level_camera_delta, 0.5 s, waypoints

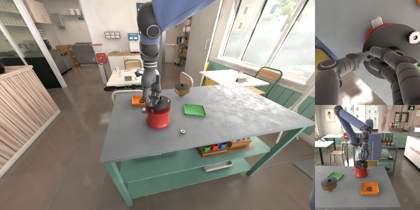R -33 307 476, 0 100 0, 51 0 86, 7, tips 0 -15 176, 15 14 177, -15 14 177. Camera 1336, 0 57 82, 100 0 0

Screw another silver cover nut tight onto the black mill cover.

R499502502500568500493t500504498i500498499m500497499
